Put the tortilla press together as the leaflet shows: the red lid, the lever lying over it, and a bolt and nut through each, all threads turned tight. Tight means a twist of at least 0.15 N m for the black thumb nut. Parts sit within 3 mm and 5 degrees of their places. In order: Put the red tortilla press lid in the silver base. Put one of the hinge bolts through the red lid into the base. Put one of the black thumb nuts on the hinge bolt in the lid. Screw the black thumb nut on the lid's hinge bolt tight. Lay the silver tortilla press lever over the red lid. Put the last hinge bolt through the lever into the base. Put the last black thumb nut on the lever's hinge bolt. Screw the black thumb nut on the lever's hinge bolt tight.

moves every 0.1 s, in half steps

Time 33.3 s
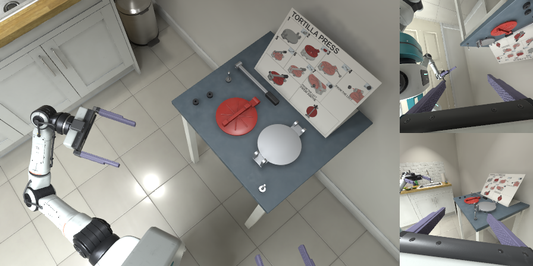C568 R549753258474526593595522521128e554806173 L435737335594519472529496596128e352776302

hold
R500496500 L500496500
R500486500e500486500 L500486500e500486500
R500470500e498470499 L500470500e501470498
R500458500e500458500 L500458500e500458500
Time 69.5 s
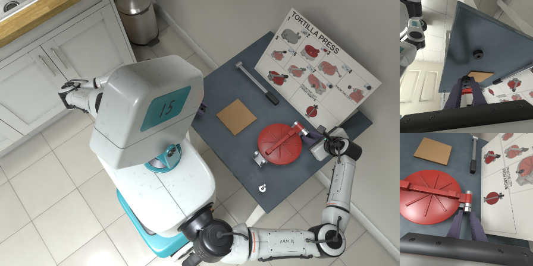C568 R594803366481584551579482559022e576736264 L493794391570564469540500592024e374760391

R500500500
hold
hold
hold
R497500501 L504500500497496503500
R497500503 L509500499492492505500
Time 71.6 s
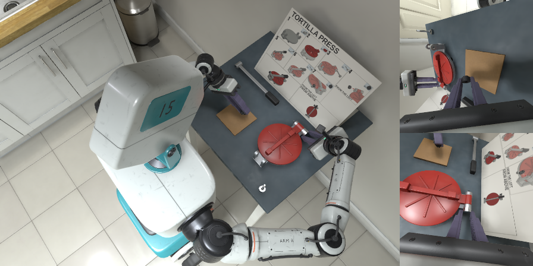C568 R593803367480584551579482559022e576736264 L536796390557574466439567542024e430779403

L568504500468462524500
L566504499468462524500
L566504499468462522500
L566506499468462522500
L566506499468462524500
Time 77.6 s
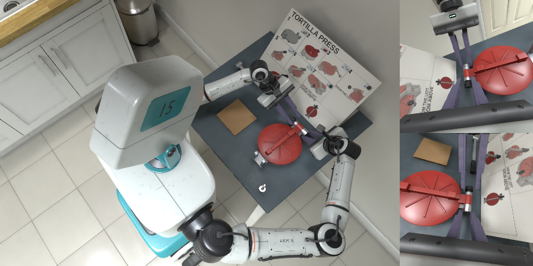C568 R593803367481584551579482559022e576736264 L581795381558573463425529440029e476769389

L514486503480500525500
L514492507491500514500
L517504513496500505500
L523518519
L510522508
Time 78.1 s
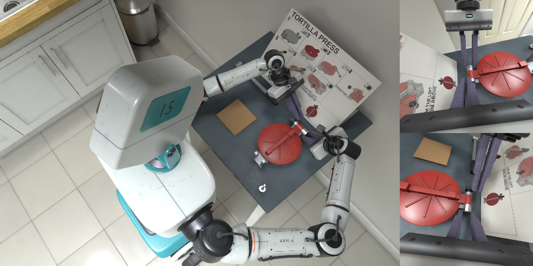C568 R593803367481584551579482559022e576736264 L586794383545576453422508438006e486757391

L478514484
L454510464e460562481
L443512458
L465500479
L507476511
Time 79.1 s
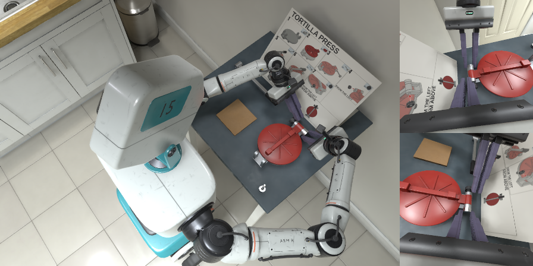C568 R593803367480584551579482559022e576736264 L585795381546576454422509438006e484759390

L443512458
L465500479
L507476509
L539476533
L551506542
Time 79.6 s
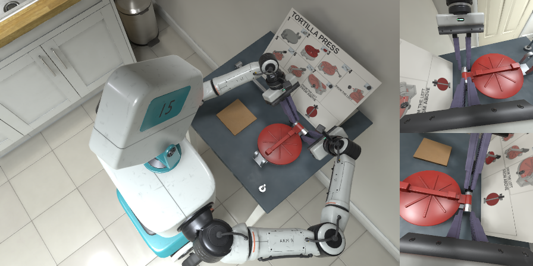C568 R593803367480584551579482559022e576736264 L582793380546576454422509438006e482762390

L529524526
L486518491e488526487
L456510464
L444516454
L467502473
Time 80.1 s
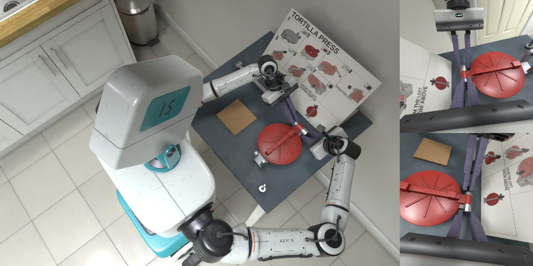C568 R593803367480584551579482559022e576736264 L581795379546576454423510437007e479766388

L507478505
L540476532
L552506543
L529524526
L486518491
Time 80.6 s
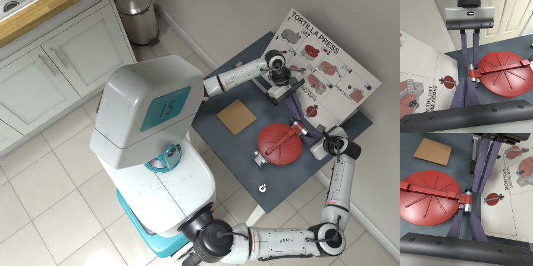C568 R593803367480584551579482559022e576736264 L586795383545576453422508438006e486757391

L456512464
L443516453
L465504472e476534485
L507478505e515484499
L540476532e540450513
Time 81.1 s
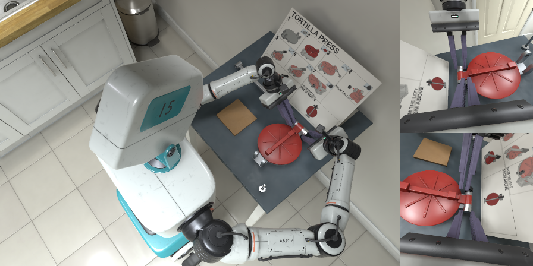C568 R593803367480584551579482559022e576736264 L578795377546576454422509437006e480765388

L552506543
L529524526
L486518491
L455510466
L442514455
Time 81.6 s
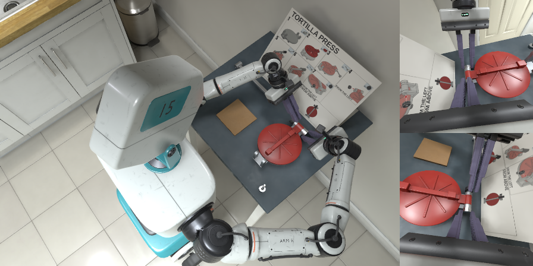C568 R593803367480584551579482559022e576736264 L582795380546576454422509438006e482763389

L467502473
L506480507
L538470531
L546486538
L534500530
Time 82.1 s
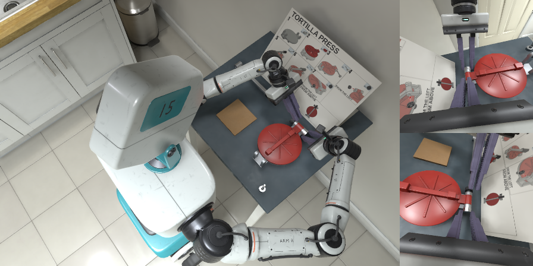C568 R593803367480584551579482559022e576736264 L585792381545576454422508438006e485759391

L516502514
L503502503
hold
hold
hold
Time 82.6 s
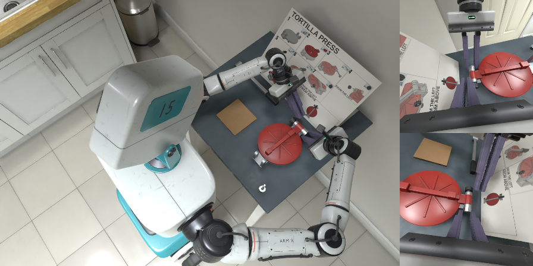C568 R593803367480584551579482559022e576736264 L587792383545576454422509438006e486756391

L503514503
L501524503
L481520487
L460512468e466556483
L446512457
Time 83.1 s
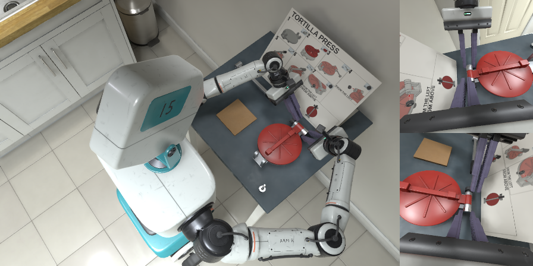C568 R593803367480584551579482559022e576736264 L585795382547576454423510437006e483762390

L449512460
L484492490
L527472520
L549486539
L546518538
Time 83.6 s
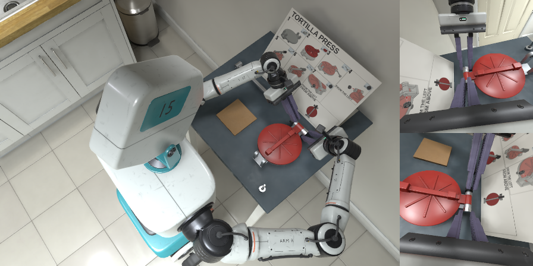C568 R593803367480584551579482559022e576736264 L584793381545576454422509438006e483760390

L509522510
L470512476
L446512457
L449512460e461556479
L486492486
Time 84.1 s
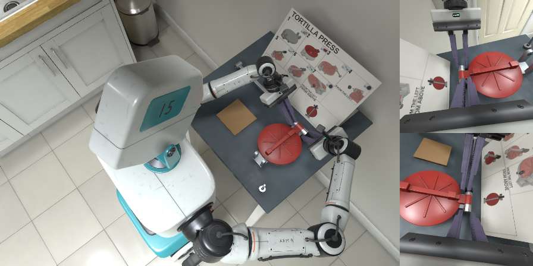C568 R593803367480584551579482559022e576736264 L578796377546576455423510437006e478768388

L527472519
L549486539
L545518540
L507524509
L468514476
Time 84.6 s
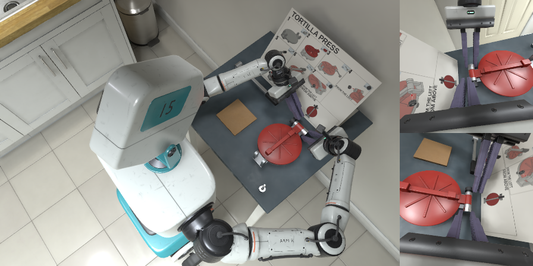C568 R593803367480584551579482559022e576736264 L586795383545576453422508438006e485758390

L448512457
L451512461
L485492488
L525472520
L548488539
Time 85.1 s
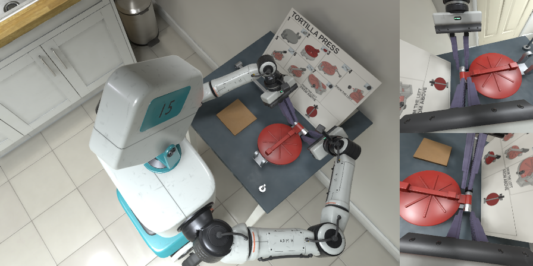C568 R593803367480584551579482559022e576736264 L580794378546576454423509437006e481764390

L544520537
L507524509e507498494
L470512476
L448512457
L449512458
